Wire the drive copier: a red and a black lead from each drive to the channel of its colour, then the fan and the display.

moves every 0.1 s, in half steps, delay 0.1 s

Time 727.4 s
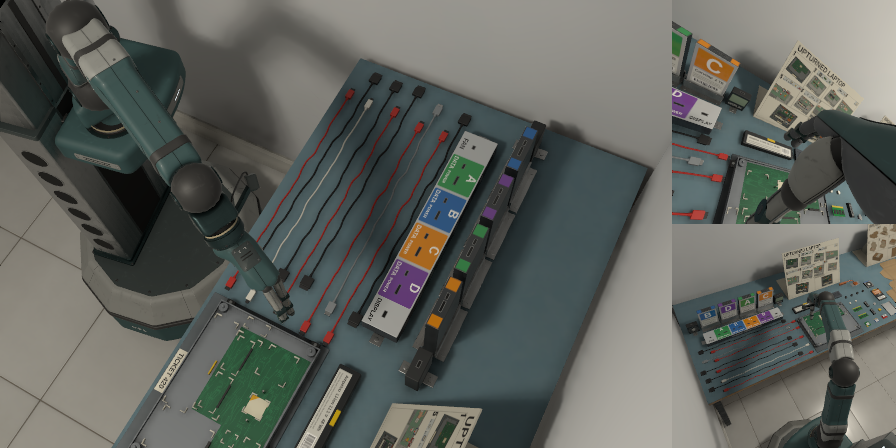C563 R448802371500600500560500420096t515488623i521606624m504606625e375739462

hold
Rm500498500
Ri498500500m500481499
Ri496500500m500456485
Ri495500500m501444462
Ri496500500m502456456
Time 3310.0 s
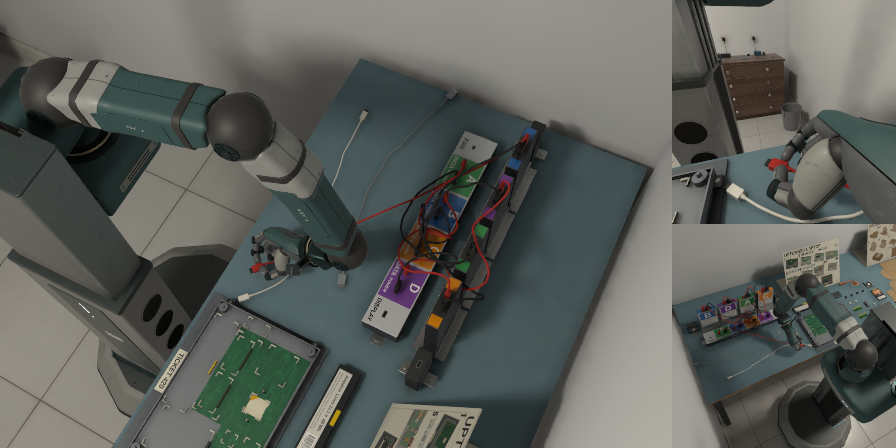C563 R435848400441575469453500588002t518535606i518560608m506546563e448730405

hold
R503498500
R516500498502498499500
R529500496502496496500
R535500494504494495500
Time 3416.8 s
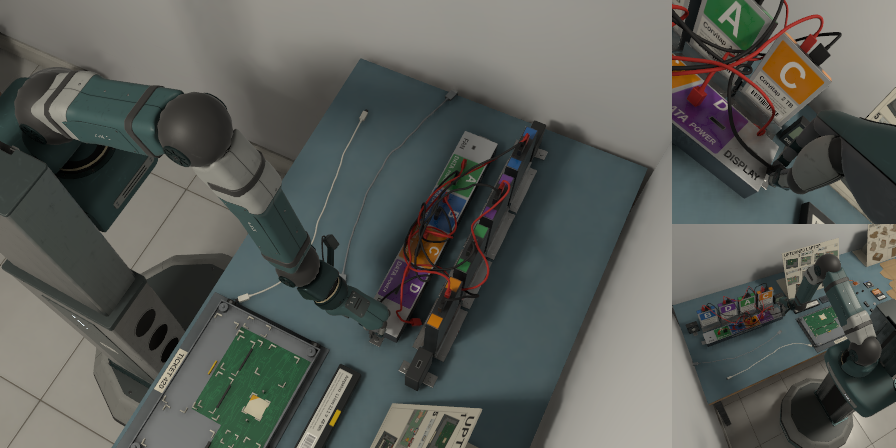C563 R492845367507600498588493452000t512536626i516553626m506545563e437710391

R500506500t503514496i502489496
R499508498t503513496
R499508498
R499510498m500500501
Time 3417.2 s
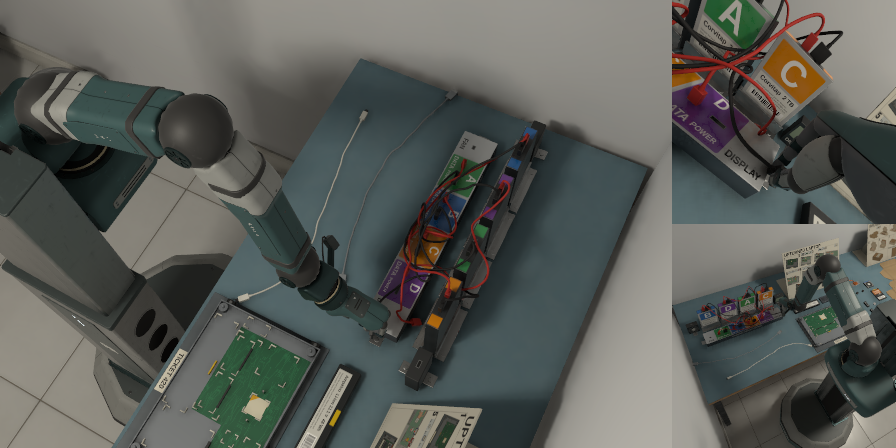C563 R492845367507600497588492452000t512536625i516553626m506545563e438711391

R499510498
R500512500
R500512500t503512497i502490497
R500512500
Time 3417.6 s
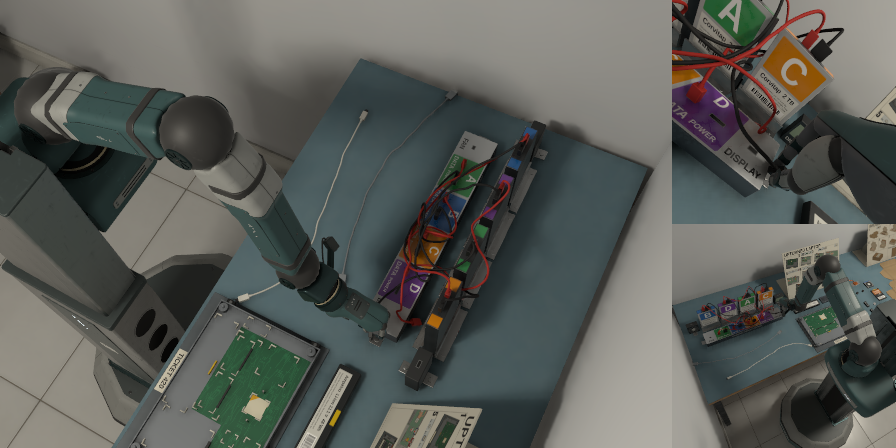C563 R492846366507600497588492452000t511536625i517553626m506545564e438712390

R501510502
R503510503
R501508504
R501510504
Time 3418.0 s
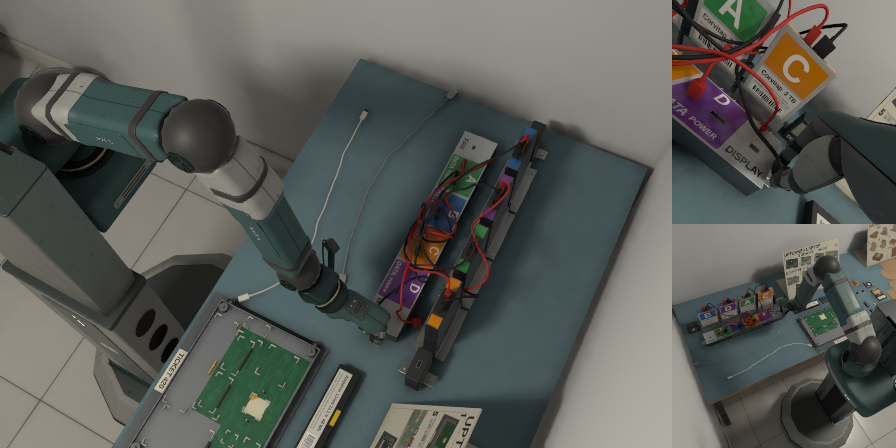C563 R492847366507600497588492452000t510536625i517553626m506545564e438713390

R501510504
R501510504
R501508504
R501508504
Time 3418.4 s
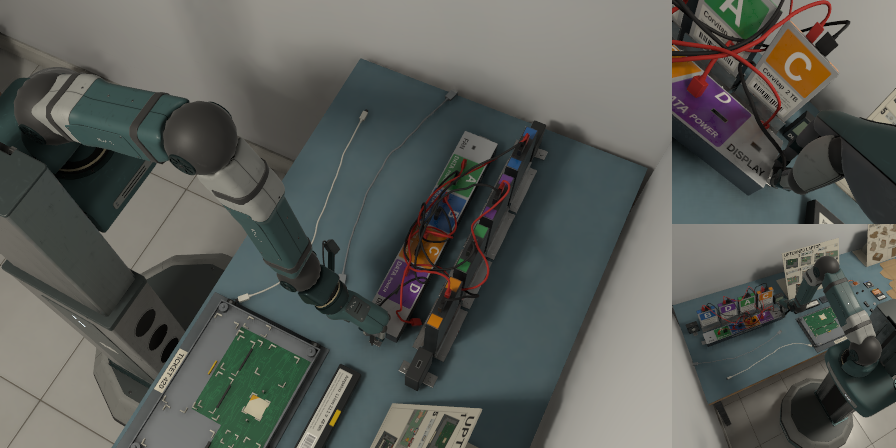C563 R492848366507600497588492452000t509536625i517552626m506545564e439714390

hold
hold
hold
Rt507516495i501487495m500500501
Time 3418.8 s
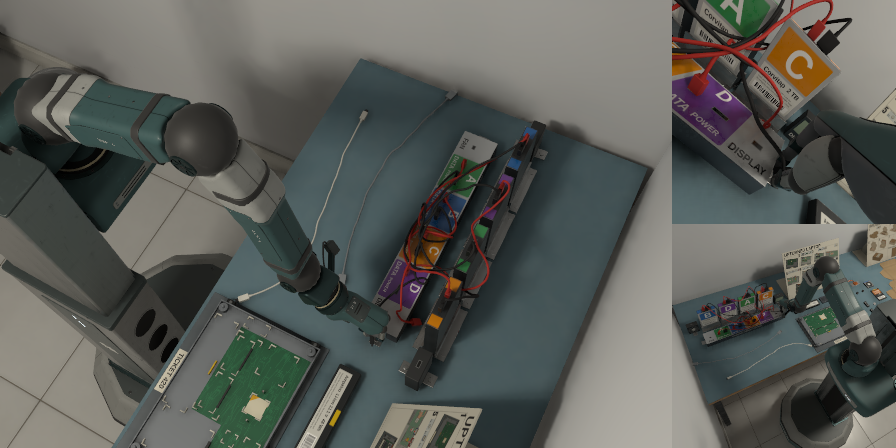C563 R492849366507600497587492452000t509537625i517552626m506545564e439714390

Rt508518494i502485494m501500500
Ri502484494m500500499
hold
hold
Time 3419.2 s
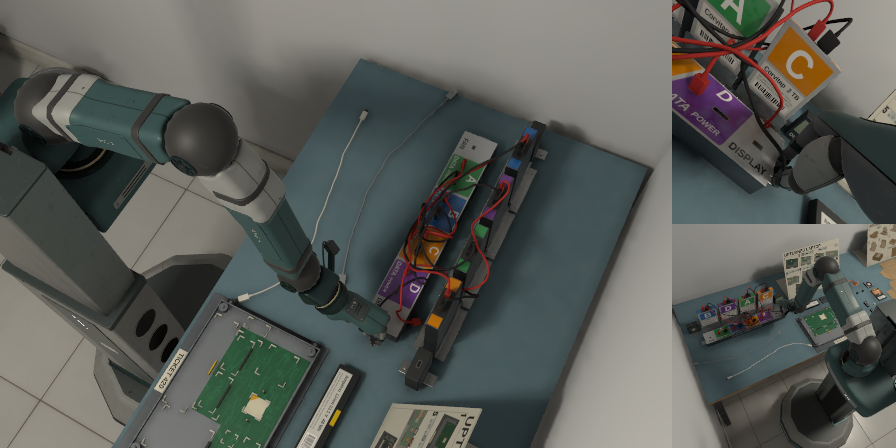C563 R492849366507600498588492452000t509538625i516553626m507545563e439714390

hold
hold
R499502498
R495502494498500501500
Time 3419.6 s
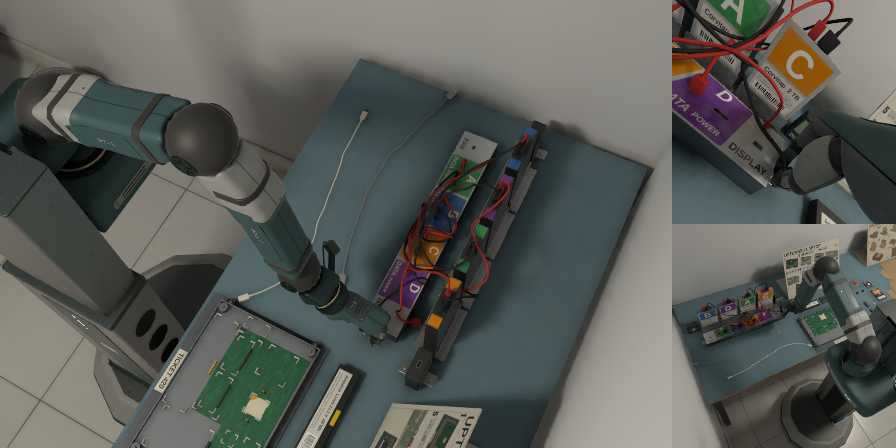C563 R492849366507600497588493452000t508537625i516552626m506545563e439714390

R490498485497500503500
R487494480497500503500
R490494485
Rt509519494
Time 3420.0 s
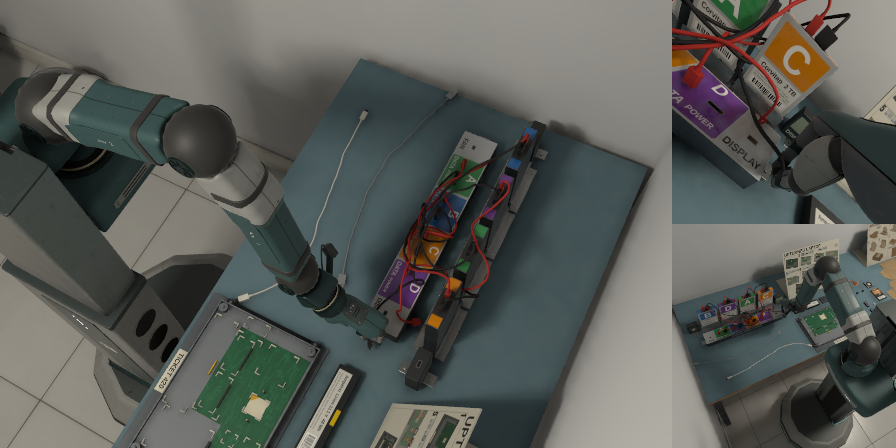C563 R490848363506600496588493452000t509537625i517552626m506545563e437714388

hold
hold
hold
R500484500503504500500t510517495i502487495
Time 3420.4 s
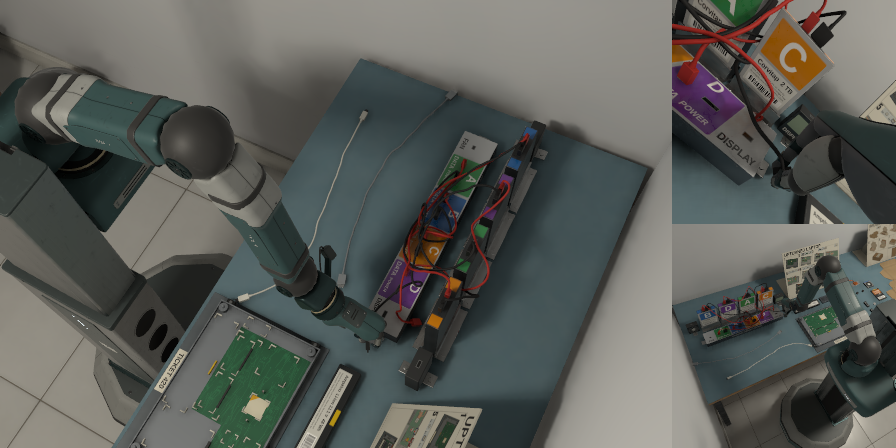C563 R490848363506600496588493452000t509537625i517552626m506545563e437713388

R501468502508508501500t510516496i502488496
R503460510516516497500i502489496
R505462522520522497500t509516496i501490497
R509472534523524494500t508516496
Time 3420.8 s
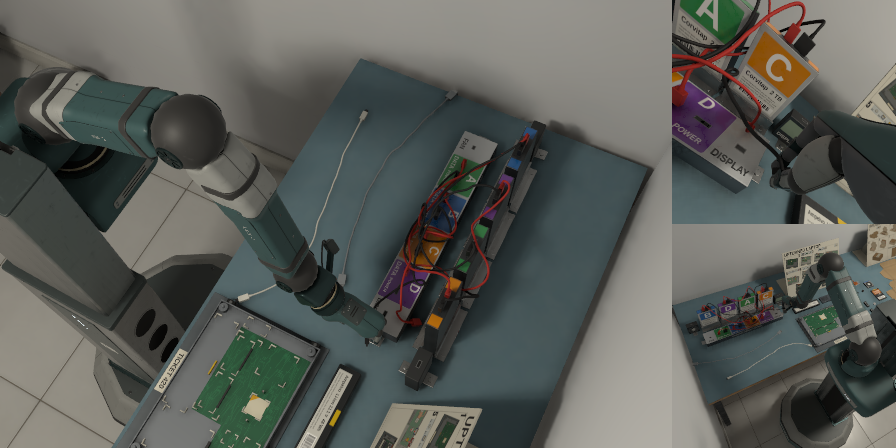C563 R490841365507600505582497443000t510536625i518551626m506545563e435707390

R514484543525524493500t508515496i500491497
R516496549525524490500
R517504553524524488500
R516506549521520491500
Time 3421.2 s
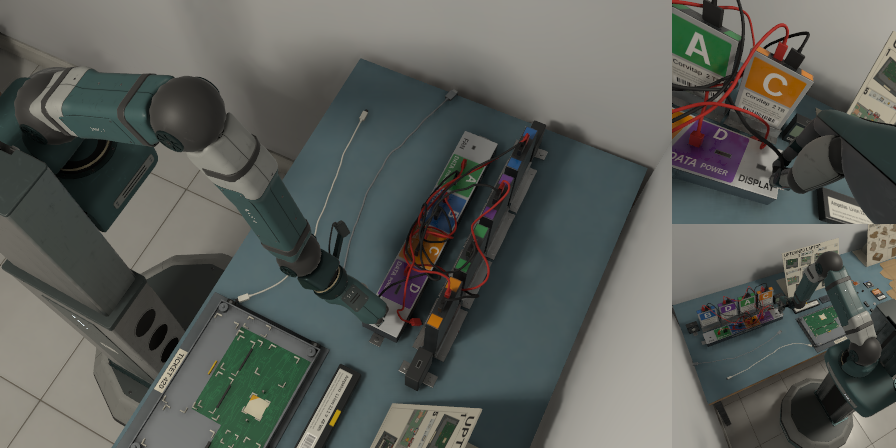C563 R494839376516596521570504429000t511536625i516553626m506545563e437705395

R513506538517516492500
R508504522511510494500
hold
R500500503
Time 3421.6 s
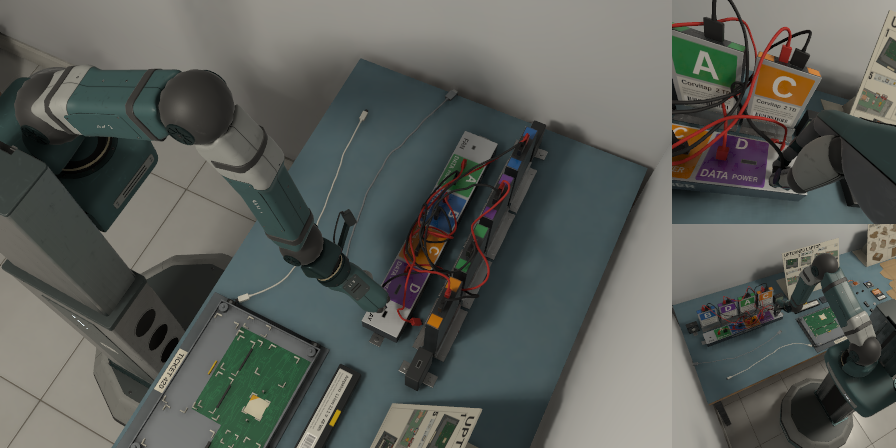C563 R496840381522594527565507424000t511536625i516553626m506545563e438706397

hold
hold
R500502500t506514496
R500504500
R500504500
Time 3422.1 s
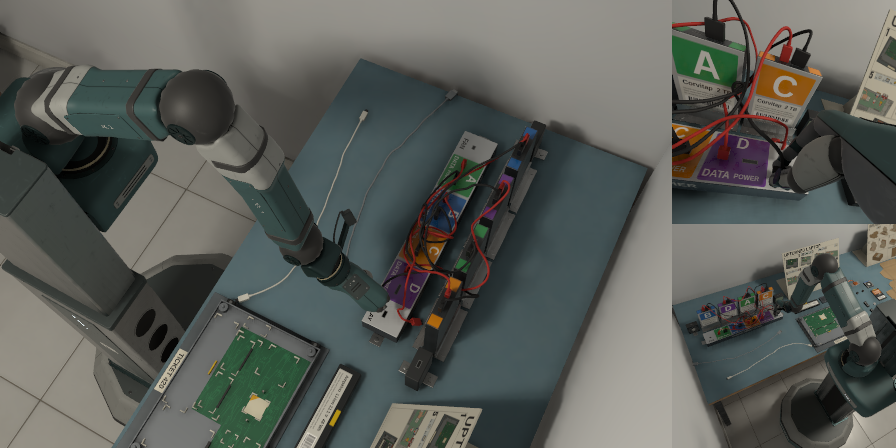C563 R496841381522594527565507424000t511536625i516553626m506545563e438707397

R500504500
hold
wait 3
R502502499
hold
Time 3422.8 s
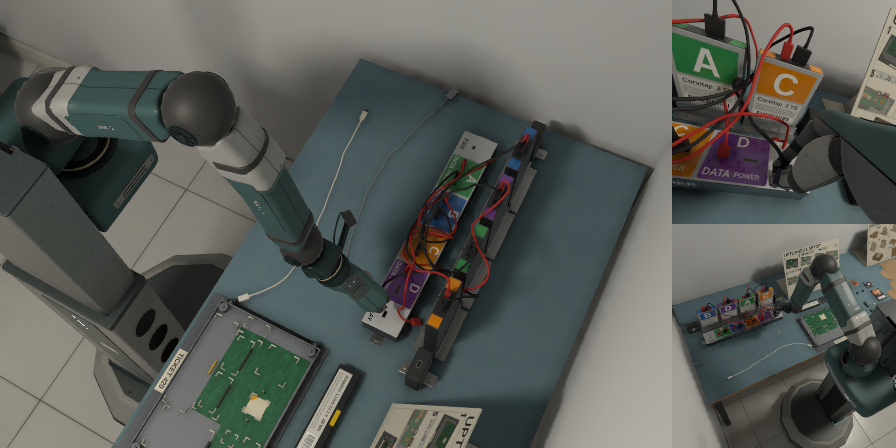C563 R496841381522594527565507424000t511536625i516553626m506545563e439707397

R500502500t505514496i502489496
hold
hold
hold
